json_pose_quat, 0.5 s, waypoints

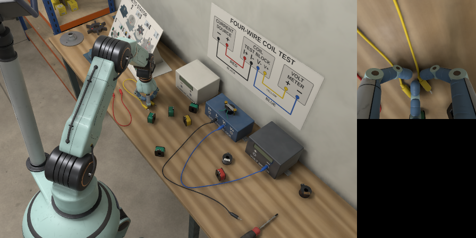R 444 320 4, 0 1 -100, 56 -83 0, 16, tips 0 -17 133, 14 8 132, -14 5 132. Base. Camera -86 -629 1173, 38 51 -77, 80 -60 0
{"arm": {"position": [0.444, 0.320, 0.004], "rotation": [0.002, -0.957, -0.290, -0.003], "gripper": 0.016, "thumb": [0.000, -0.017, 0.133], "index": [0.014, 0.008, 0.132], "middle": [-0.014, 0.005, 0.132]}, "base": [0.000, 0.000, 0.000]}

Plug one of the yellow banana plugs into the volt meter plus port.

{"arm": {"position": [0.444, 0.320, 0.014], "gripper": 0.025, "thumb": [0.000, -0.021, 0.133], "index": [0.018, 0.011, 0.132], "middle": [-0.018, 0.010, 0.133]}}
